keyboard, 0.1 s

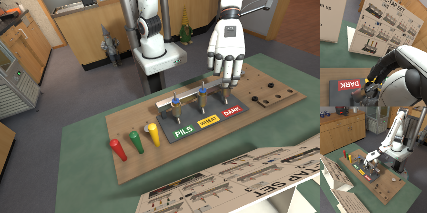R 203 366 481, 0 100 -1, -27 -1 -96, 44, tips 21 33 176, 34 99 178, 9 99 178, -14 57 93, -31 56 84. Base. Camera 518, -10 70 71, 99 14 0

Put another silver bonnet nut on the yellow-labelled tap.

> r6 x1
